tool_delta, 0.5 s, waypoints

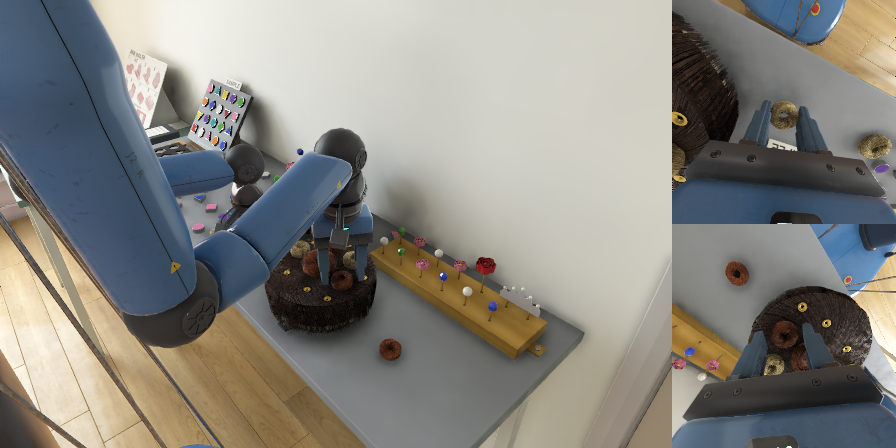R 0 500 618, 0 100 0, -99 0 -15, 51. L -176 581 759, 0 100 0, -80 0 60, 37. Camera 620, -1 54 84, 100 2 0

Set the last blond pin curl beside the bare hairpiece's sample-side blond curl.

R534472484501501536500 L515454413499500516494
